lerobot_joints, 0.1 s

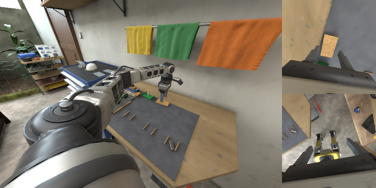R joints 117 35 -74 120 -54 104 -88, 280 -100 282, 0 0 -100, 0 -100 0, 110. L joints 80 54 -77 62 83 -91 -60, 526 436 52, 0 0 -100, -92 -40 0, 62. Torso joints 415. Base. Head 56 32. Camera 90 74 429, 47 70 -54, 83 -56 0
{"right_j1.pos": 116.9, "right_j2.pos": 34.9, "right_j3.pos": -74.2, "right_j4.pos": 119.5, "right_j5.pos": -54.4, "right_j6.pos": 104.2, "right_j7.pos": -87.6, "right_grip.pos": 100, "left_j1.pos": 79.6, "left_j2.pos": 54.0, "left_j3.pos": -77.0, "left_j4.pos": 61.7, "left_j5.pos": 82.5, "left_j6.pos": -91.2, "left_j7.pos": -59.8, "left_grip.pos": 56, "t1.pos": 414.6, "forward.pos": 0.0, "left.pos": 0.0, "turn_left.pos": 0.0, "pan.pos": 56.0, "tilt.pos": 32.4}

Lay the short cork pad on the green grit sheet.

{"right_j1.pos": 116.9, "right_j2.pos": 35.0, "right_j3.pos": -74.2, "right_j4.pos": 119.5, "right_j5.pos": -54.4, "right_j6.pos": 104.2, "right_j7.pos": -87.7, "right_grip.pos": 100, "left_j1.pos": 78.0, "left_j2.pos": 53.6, "left_j3.pos": -77.0, "left_j4.pos": 60.9, "left_j5.pos": 82.3, "left_j6.pos": -89.6, "left_j7.pos": -60.2, "left_grip.pos": 56, "t1.pos": 414.6, "forward.pos": 0.0, "left.pos": 0.0, "turn_left.pos": 0.0, "pan.pos": 55.9, "tilt.pos": 32.4}
